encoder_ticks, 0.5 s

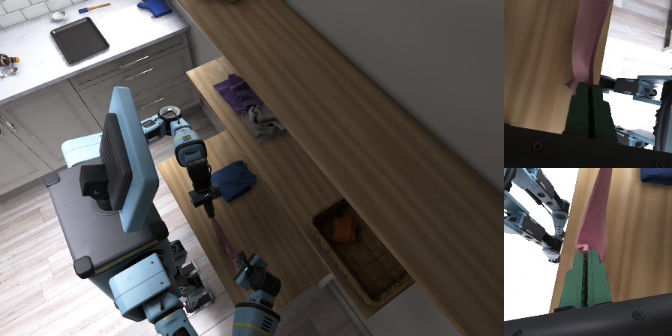R joints 96 90 -98 131 121 -64 -83, 263 -276 1051, -9 64 -76, 94 32 15, 3. L joints 81 22 -79 124 82 -73 10, 266 -53 1049, -12 -48 -87, -99 3 13, 3. Torso joints 517. Base. Camera 158 -553 2236, 26 43 -87, 85 -53 -1
3141,3075,930,3534,3426,1323,1107,3,2965,2296,1148,3459,2977,1218,2159,3,517,0,0,2048

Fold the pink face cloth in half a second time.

3205,2953,859,3437,3368,1322,1142,1,2993,2268,1121,3329,3001,1193,2062,0,517,0,0,2048
